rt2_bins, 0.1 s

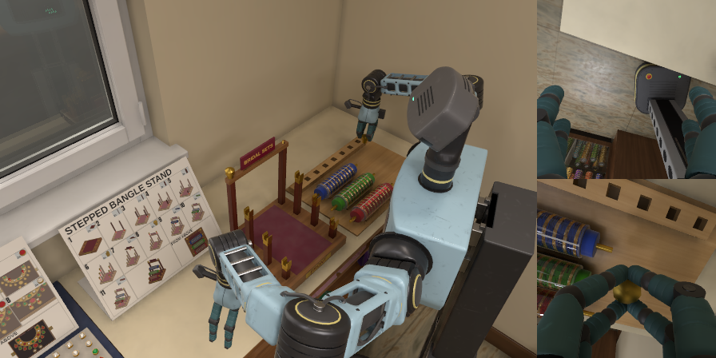R 327 -600 158, 0 -1 -100, 0 -100 1, 0, tips 19 -5 130, 19 8 130, -19 7 130, -19 -6 130. L 368 299 256, 0 0 -100, 0 -100 0, 112, tips 19 66 131, 19 -66 131, -19 -66 131, -19 66 131. Base. Camera 50 791 1174, 32 -67 -66, -90 -43 0

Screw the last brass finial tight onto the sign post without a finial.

0 133 137 136 128 128 142 255 128 128 128 128 128 128 128 128 128 128 128 128 128 128 128 128 128 128 0 128 128 128 128 128 128 128 128 128 128 128 128 128 128 128
